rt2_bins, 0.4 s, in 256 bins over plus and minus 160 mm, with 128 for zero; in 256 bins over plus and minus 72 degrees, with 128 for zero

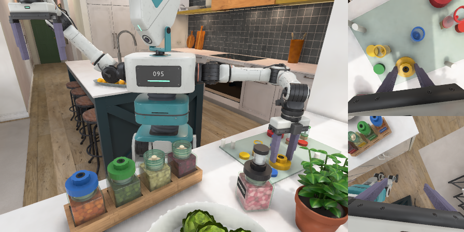R 343 -376 408, 0 0 -100, 0 -100 0, 128. L 366 496 40, 0 0 -100, -28 96 0, 58. Base. Camera 1068 134 500, -92 -6 -39, -7 100 0

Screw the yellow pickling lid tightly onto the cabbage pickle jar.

0 128 128 128 128 128 128 0 128 128 128 128 128 128 191 128 128 128
